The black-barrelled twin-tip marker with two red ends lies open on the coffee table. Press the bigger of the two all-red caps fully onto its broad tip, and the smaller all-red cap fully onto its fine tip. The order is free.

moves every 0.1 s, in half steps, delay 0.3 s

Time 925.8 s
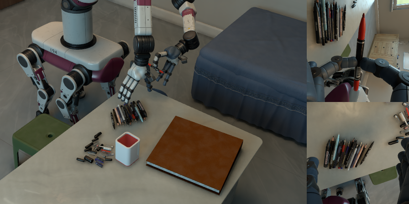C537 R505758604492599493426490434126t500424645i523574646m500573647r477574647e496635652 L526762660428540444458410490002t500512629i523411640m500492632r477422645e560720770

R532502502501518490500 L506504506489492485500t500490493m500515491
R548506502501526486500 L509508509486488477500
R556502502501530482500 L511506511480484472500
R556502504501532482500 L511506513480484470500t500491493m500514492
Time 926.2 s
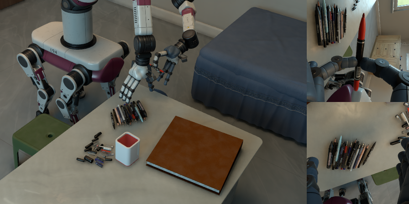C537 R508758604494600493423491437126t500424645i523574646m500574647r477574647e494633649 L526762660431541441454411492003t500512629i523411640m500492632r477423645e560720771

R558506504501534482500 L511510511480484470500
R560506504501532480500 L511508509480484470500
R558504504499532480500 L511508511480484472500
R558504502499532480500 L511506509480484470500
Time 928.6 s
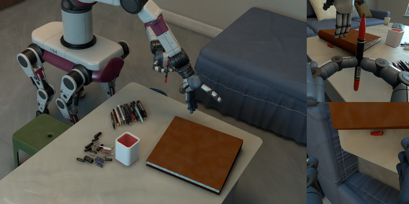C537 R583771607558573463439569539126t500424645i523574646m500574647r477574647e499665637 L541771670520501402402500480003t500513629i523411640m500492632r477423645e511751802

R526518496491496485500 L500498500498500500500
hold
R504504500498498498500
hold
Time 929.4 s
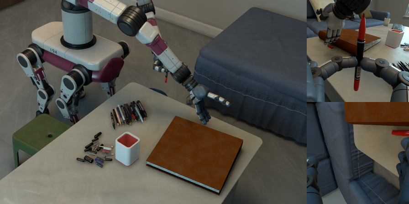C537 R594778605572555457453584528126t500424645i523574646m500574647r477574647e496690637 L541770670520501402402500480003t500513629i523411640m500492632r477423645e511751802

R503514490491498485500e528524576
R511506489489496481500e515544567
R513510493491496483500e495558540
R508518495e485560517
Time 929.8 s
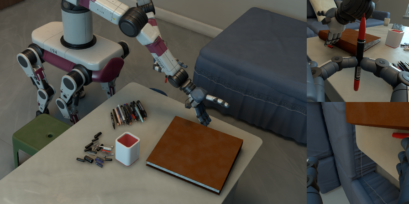C537 R594781604576548456459588524126t500424645i523574646m500574647r477574647e498693641 L541771670520501402402499480003t500513629i523411640m500492632r477423645e511751802

R504520496496500496500e481550507 L500500500
R500520496e482540503
R498518496e484532499
R498512496
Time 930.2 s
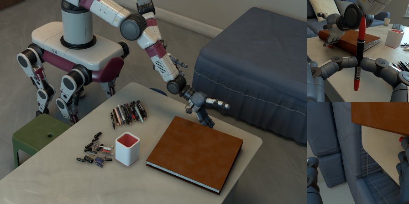C537 R597783602581538456466592519126t500424645i523574646m500574647r477574647e498703650 L541770670520501402402500480003t500513629i523411640m500492632r477423645e511751802

R496510498
R498512498
R500506500
R496502504i500501500
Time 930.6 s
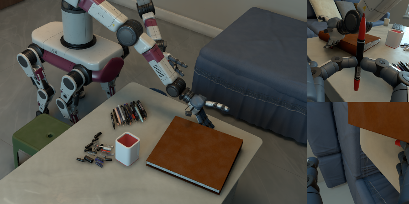C537 R596786601581537456467593518126t500424645i523573647m500574647r477574647e495711650 L541770670520500402402500480003t500513629i523411640m500492632r477423645e511751802

R494502504e513482509
R492500503m500502499e513480509
Ri500502499e510484505
hold
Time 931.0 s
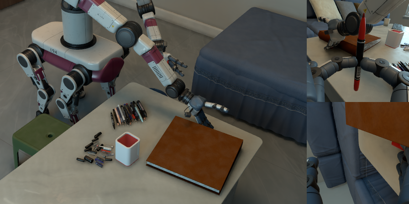C537 R596787602581537456467593518126t500424645i523573647m500573647r477574647e494713650 L541770670520501402402500480003t500513629i523411640m500492632r477423645e511751802

Rm500502499
hold
Ri500502499
R498502502m500502499
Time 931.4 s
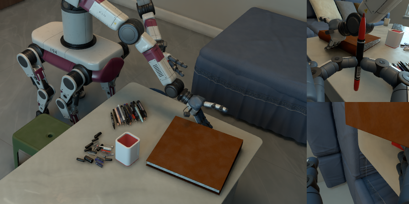C537 R595787602581537456467593518126t500424645i523573647m500573647r477574647e496710651 L541771670520501402402499480003t500513629i523411640m500492632r477423645e511751802

R496502502502500504500i500502499
R494502504505502508500m500503499
R487504507509502513500i500503499
R481506509511502519500
R477506508510502521500
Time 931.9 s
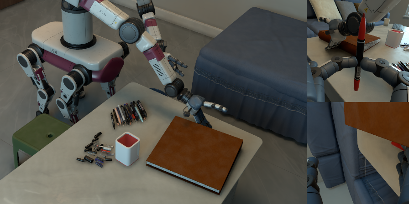C537 R594787602581539456465592519126t500424645i523573647m500573647r477574647e496708651 L541770670520501402402500480003t500513629i523411640m500492632r477423645e511751802

R479506510510502521500m500504499e511454489
R485506509509500517500e505466484
R492504505507500511500m500505498e503480488
R496504502504500506500e500490494
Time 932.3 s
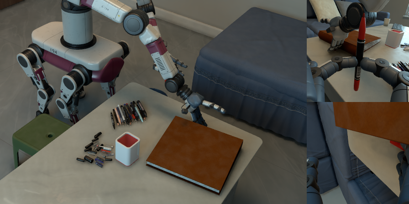C537 R590788604574552458455585525126t500424645i523573647m500572647r477574647e501699652 L541770670520500402402500480003t500513629i523411640m500492632r477423645e511751802

hold
Ri500504499
hold
R500500500
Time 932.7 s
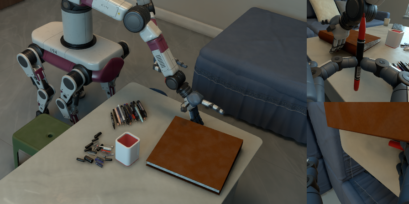C537 R588789605570559460448581529126t500424645i523573647m500575646r477574647e501693650 L541770670520501402402499480003t500513629i523411640m500492632r477423645e511751802

Rm500499500
hold
R498502500500500500500i500504498m500498501
R492502503502502502500m500497501
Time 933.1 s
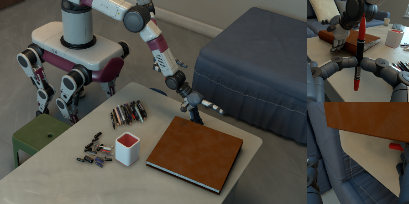C537 R588789605570559460448581529126t500424645i523574647m500577645r477574647e501693650 L541770670520501402402500480003t500513629i523411640m500492632r477423645e511751802

R481502509504502504500e503478492
R473504516505502508500m500497501e501468486
R465504517505502510500i500505497m500497502e501462484 L500500500
R462504521507502511500m500496502e501462484
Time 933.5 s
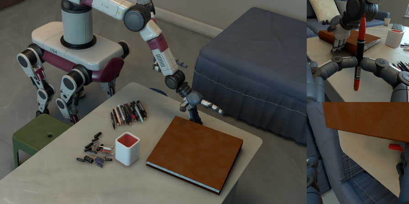C537 R587789606569560460447580530126t500424645i523573647m500577645r477574647e502692650 L541770670520501402402499480003t500513629i523411640m500492632r477423645e511751802

R460506519507502513500i500506497e499464484
R462506521507502513500m500496502e497468484
R462506521507502513500m500495502e497472484
R462506521507502513500i500506498e495472484
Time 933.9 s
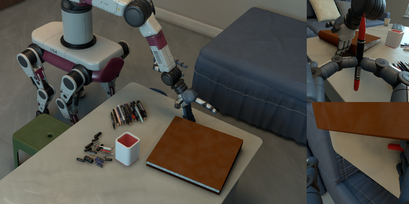C537 R578790610563568462441573535126t500424645i523573647m500576646r477574647e502683646 L541770670520500402402499480003t500513629i523411640m500492632r477423645e511751802

R462506521509504511500e495476486
R462506521509504511500i500506498m500495502e495478486
R462506521507502513500e493480483
R462508523507502513500i500505498m500497501
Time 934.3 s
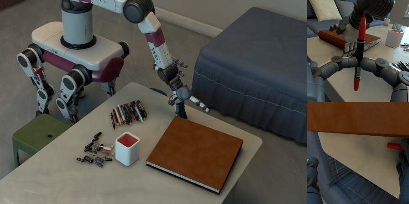C537 R570792615556575465436566540126t500424645i523574647m500574647r477574647e501677643 L541770670520500402402500480003t500513629i523411640m500492632r477423645e511751802

R462506521507502511500m500499500
R462506521507502511500m500501499
R469506518505502510500i500501499m500503499
R477504512506502506500i500499500m500504498
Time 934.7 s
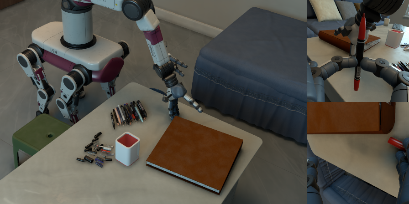C537 R562793620549581468432558544126t500424645i523578645m500569649r477574647e501673641 L541770670520500402402500480003t500513629i523411640m500492632r477423645e511751802

R487500507504502504500i500498501m500505498
R494496502i500497501m500505498
R500484502i500497501m500505498
R500470500i500497501m500502499
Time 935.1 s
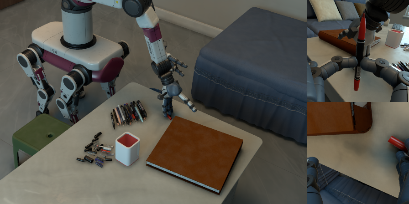C537 R556793623544585471429553547126t500424645i523578645m500571647r477574647e501670641 L541770670520501402402500480003t500513629i523411640m500492632r477423645e511751802

R502458500m500500501
R500456500i500499501m500499501
R500466500
R500484500
